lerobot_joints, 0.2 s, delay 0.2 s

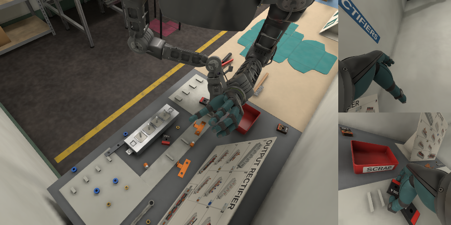R joints -8 10 -88 99 -41 -71 76, 88 149 3, -4 11 -99, 94 35 0, 33, tips 15 14 110, 15 81 111, 6 43 74, -10 40 66. L joints -25 3 -15 134 35 -1 4, 460 93 395, 77 -62 -15, -50 -44 -75, 96, tips 15 12 123, 21 -106 124, 4 -106 125, -13 -107 122. Torso joints 486. Base. Camera 745 87 805, -56 -16 -81, -30 95 3
{"right_j1.pos": -7.6, "right_j2.pos": 9.7, "right_j3.pos": -88.3, "right_j4.pos": 98.6, "right_j5.pos": -41.1, "right_j6.pos": -70.8, "right_j7.pos": 76.4, "right_grip.pos": 35, "right_thumb_x.pos": 15.0, "right_thumb_y.pos": 13.5, "right_thumb_z.pos": 109.9, "right_index_x.pos": 15.1, "right_index_y.pos": 80.7, "right_index_z.pos": 110.8, "right_middle_x.pos": 6.2, "right_middle_y.pos": 43.3, "right_middle_z.pos": 74.2, "right_ring_x.pos": -9.5, "right_ring_y.pos": 40.0, "right_ring_z.pos": 65.7, "left_j1.pos": -24.7, "left_j2.pos": 3.0, "left_j3.pos": -14.8, "left_j4.pos": 134.2, "left_j5.pos": 35.2, "left_j6.pos": -0.5, "left_j7.pos": 4.5, "left_grip.pos": 100, "left_thumb_x.pos": 15.0, "left_thumb_y.pos": 12.0, "left_thumb_z.pos": 123.1, "left_index_x.pos": 21.1, "left_index_y.pos": -105.7, "left_index_z.pos": 124.2, "left_middle_x.pos": 4.0, "left_middle_y.pos": -106.2, "left_middle_z.pos": 125.3, "left_ring_x.pos": -12.6, "left_ring_y.pos": -106.9, "left_ring_z.pos": 121.5, "t1.pos": 486.4, "forward.pos": 0.0, "left.pos": 0.0, "turn_left.pos": 0.0}

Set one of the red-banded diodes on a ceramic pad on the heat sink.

{"right_j1.pos": -6.8, "right_j2.pos": 9.7, "right_j3.pos": -89.0, "right_j4.pos": 97.9, "right_j5.pos": -40.7, "right_j6.pos": -70.7, "right_j7.pos": 77.3, "right_grip.pos": 31, "right_thumb_x.pos": 15.9, "right_thumb_y.pos": 17.6, "right_thumb_z.pos": 106.7, "right_index_x.pos": 16.1, "right_index_y.pos": 75.7, "right_index_z.pos": 107.8, "right_middle_x.pos": 6.2, "right_middle_y.pos": 43.4, "right_middle_z.pos": 74.1, "right_ring_x.pos": -9.5, "right_ring_y.pos": 40.1, "right_ring_z.pos": 65.1, "left_j1.pos": -24.7, "left_j2.pos": 3.1, "left_j3.pos": -14.8, "left_j4.pos": 134.1, "left_j5.pos": 35.3, "left_j6.pos": -0.4, "left_j7.pos": 4.5, "left_grip.pos": 100, "left_thumb_x.pos": 15.0, "left_thumb_y.pos": 12.0, "left_thumb_z.pos": 123.1, "left_index_x.pos": 21.1, "left_index_y.pos": -105.6, "left_index_z.pos": 124.2, "left_middle_x.pos": 4.0, "left_middle_y.pos": -106.2, "left_middle_z.pos": 125.3, "left_ring_x.pos": -12.6, "left_ring_y.pos": -106.9, "left_ring_z.pos": 121.5, "t1.pos": 486.9, "forward.pos": 0.0, "left.pos": 0.0, "turn_left.pos": 0.0}
